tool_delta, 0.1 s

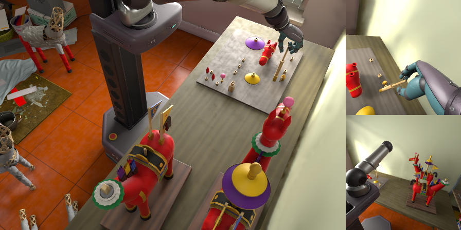R 475 794 901, 4 100 -5, 100 -5 -6, 23, tips 15 28 125, 23 65 126, 6 66 126, -10 40 66, -21 39 59. Base. Camera 1672, 0 81 58, 100 0 0

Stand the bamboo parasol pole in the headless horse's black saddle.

R500500501500500500498t500503500i500497500m500497500r500500500l501500500 B500500500
